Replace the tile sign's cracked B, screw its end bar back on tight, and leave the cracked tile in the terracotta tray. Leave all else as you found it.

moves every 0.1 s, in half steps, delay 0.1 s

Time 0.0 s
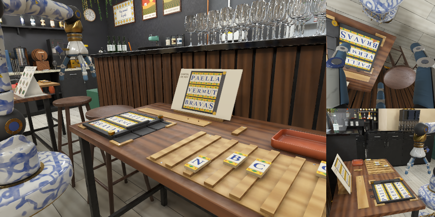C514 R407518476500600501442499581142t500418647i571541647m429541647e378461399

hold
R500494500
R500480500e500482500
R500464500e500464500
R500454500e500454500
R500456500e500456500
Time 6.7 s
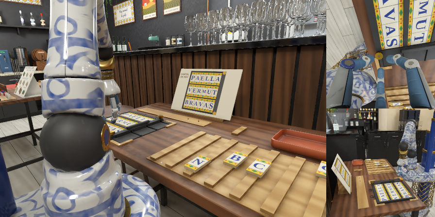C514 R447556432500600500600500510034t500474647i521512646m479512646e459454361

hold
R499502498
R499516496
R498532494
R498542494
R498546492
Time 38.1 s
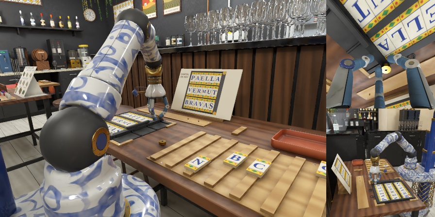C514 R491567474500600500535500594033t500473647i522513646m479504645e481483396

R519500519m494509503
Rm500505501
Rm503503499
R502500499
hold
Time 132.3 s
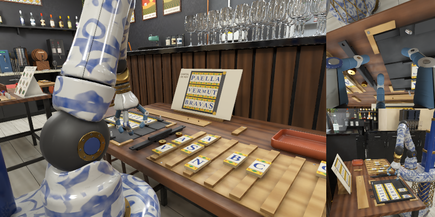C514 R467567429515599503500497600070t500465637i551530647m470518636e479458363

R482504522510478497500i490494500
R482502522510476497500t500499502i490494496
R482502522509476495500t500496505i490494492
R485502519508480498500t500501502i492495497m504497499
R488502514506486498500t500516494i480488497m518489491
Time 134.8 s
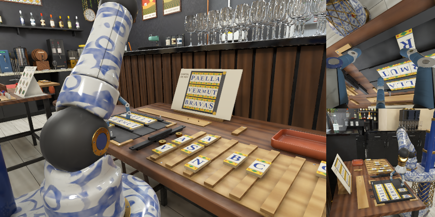C514 R444563450511599492521505598100t500442647i550529646m450529647e473471387

hold
R500500500500500500500
hold
hold
Rt500513500i511506500m508495500
Rt500534500i513507500m523486500
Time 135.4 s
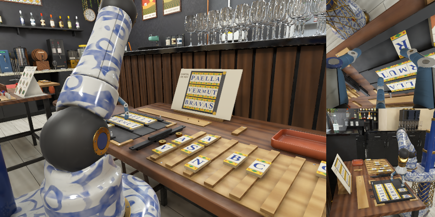C514 R442563451510599491525506597100t500443647i551529647m450529647e472472389

Rt500530501i517510497m519489502
Rt500527499i516509496m518490502
Ri514508496m518490500
Ri511506496m517490498
Rt500503500i510506496
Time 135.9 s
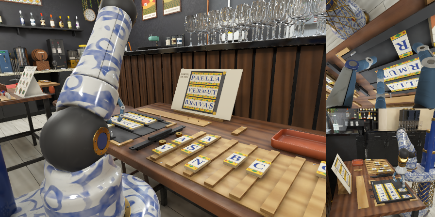C514 R442563451510599491525506597070t500483647i575543643m478513649e472472389

hold
hold
hold
R502518499
R503534497e510512512
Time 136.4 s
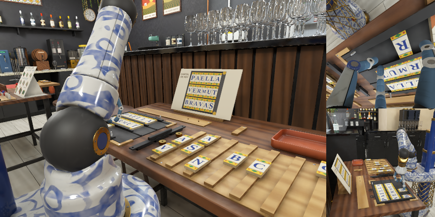C514 R442563451510599491525506597069t500485647i583548639m487508647e472472389

R503536497
R505526496
R510514491
R518504484
R527500473
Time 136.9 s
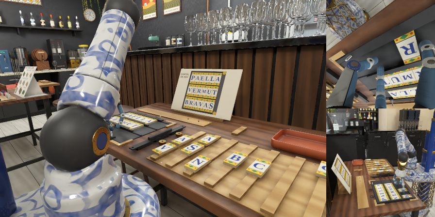C514 R444570450510599491525506597069t500485647i583548639m487508647e474474390

R535500464
R541498458
R543498457
R543498457
R543500457
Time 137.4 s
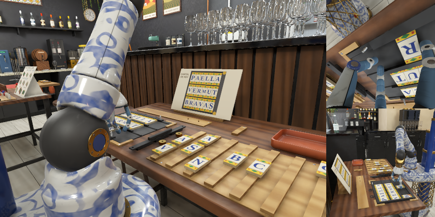C514 R454570440509599492525506597069t500485647i583548639m487508647e478468382

R543500457
R543500457
R543500457
R542498460e512484463
R535498464
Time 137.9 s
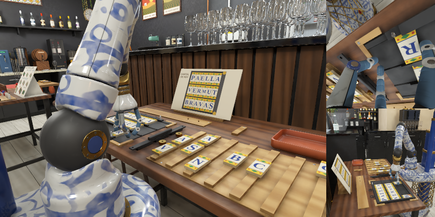C514 R465570429510599492525506597069t500485647i583548639m487508647e481462371

R529500472
R519498480
R513494488
R506482494
R502474499
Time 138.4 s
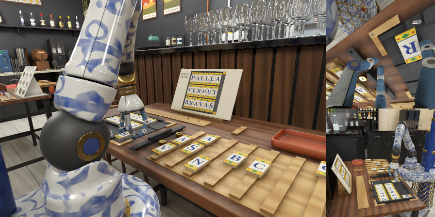C514 R471569423510599492525506597069t500485647i583548639m487508647e481459364

R498480501
hold
R500498500
hold
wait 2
R495502506502494499500t500480496i483490507m484510490
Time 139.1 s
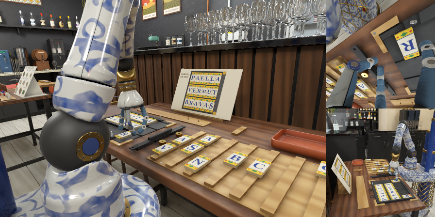C514 R471566423510599491525506597069t500485647i583548639m487508647e480457362

R490502514504486499500t500476494i478487507m483510489
R485504519507478496500i481489505
R482504522509472495500t500494495i487492501
R482504522511472495500t500502495i489493501
R482504524511472496500t500503496i489494500
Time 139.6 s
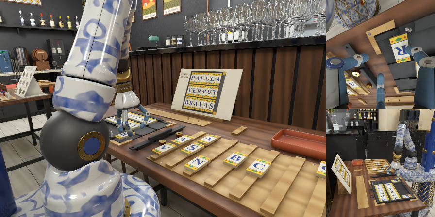C514 R468567427513599499508500600077t500462640i559534646m470517636e479458364

R480504525511472496500i489494500
R480504525511470495500i490494500
R480504523511470495500i489494500
R482504522511472495500i489494498
R485504519510478497500t500497504i490494494
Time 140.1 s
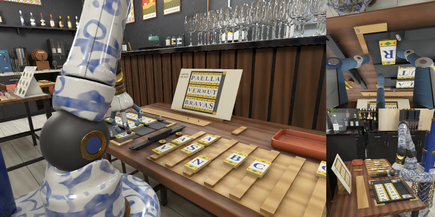C514 R463568434516598512482491598063t500465636i542524646m470518636e478458365

R488504516508484498500t500496505i490494490
R494502508504490499500t500508499i488493500m511493496
Rt500501498i500500499m500500501
Rt500505496i495497497m504498499
Rt500497499i501501495m495503502
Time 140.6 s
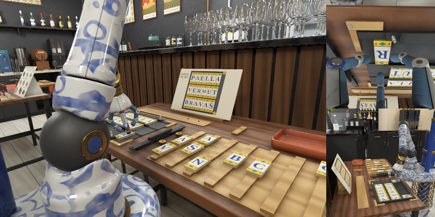C514 R461568437516597518472487595049t500466638i530517641m474515635e477458366

Rt500499499
hold
hold
R496510501i501500499
R494522502
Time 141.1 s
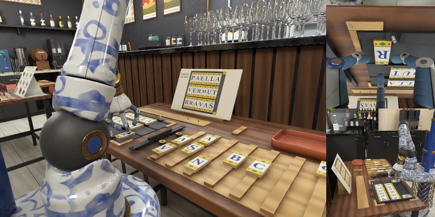C514 R461568437516597518472487595053t500465636i530517637m470517636e477458366

R494526502
R500520500
R500512500
hold
R500500500
